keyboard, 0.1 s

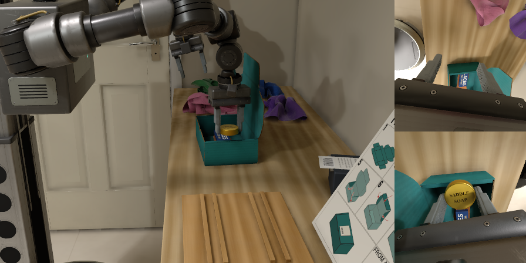R 85 428 1214, 0 100 0, -97 0 -24, 54. L -16 336 1547, 24 97 3, 97 -24 -8, 70. Base. Camera 538, 0 34 94, 100 1 0

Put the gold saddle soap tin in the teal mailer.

R> f1 w16 e2 x6
